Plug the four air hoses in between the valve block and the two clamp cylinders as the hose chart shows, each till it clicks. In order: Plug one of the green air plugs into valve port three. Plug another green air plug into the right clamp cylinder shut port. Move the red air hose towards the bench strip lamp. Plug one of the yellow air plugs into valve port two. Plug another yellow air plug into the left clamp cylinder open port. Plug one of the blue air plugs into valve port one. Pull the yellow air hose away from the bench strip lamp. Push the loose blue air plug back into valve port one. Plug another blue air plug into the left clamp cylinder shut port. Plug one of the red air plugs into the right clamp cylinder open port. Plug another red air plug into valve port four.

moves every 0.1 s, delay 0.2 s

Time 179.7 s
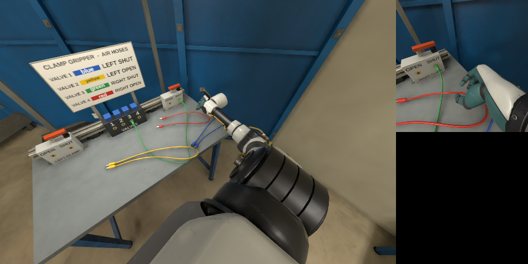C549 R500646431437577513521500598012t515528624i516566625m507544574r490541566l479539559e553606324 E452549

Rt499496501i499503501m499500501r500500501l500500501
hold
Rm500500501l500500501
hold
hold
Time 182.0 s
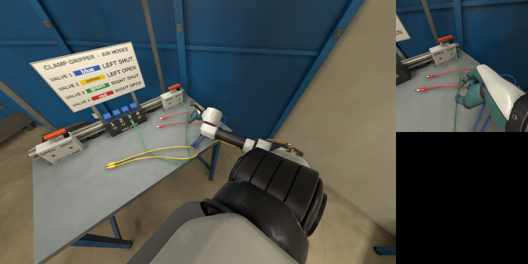C549 R489641396437577514521499598013t515527625i515566626m507544574r490540566l478539560e573606311 E452549

hold
R499498500
B501501501
B506506508
B514516522
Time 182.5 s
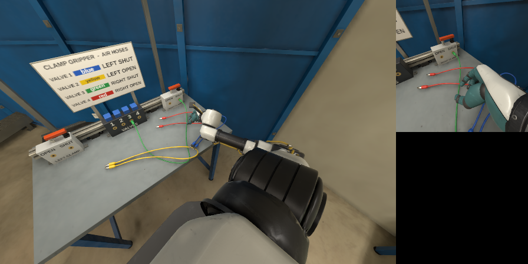C549 R488642394437577513520500598013t515527625i515566626m507544574r490540566l478539560e574606309 E452549

B524527539
B533536552
B539544562
B540547566
B539546565
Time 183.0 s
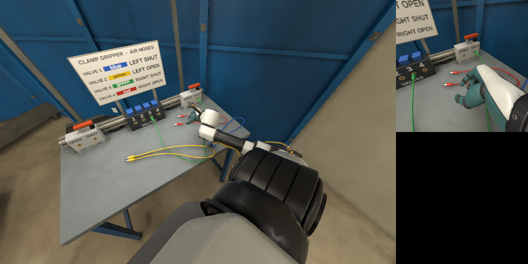C549 R486641394437576513520500598013t515527625i515566626m507544574r490540566l478539560e575607307 E452549

B536541559
B530534550
B521523535
B511512519
hold
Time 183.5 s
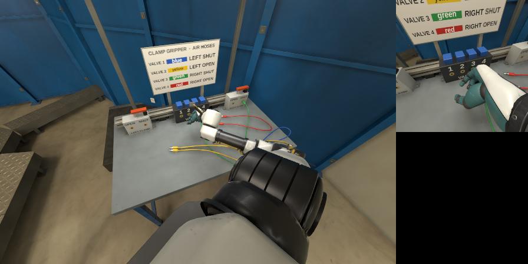C549 R490642394437577513520500598013t515527625i515566626m507544574r490540566l478539560e580606308 E452549

hold
hold
hold
hold
hold
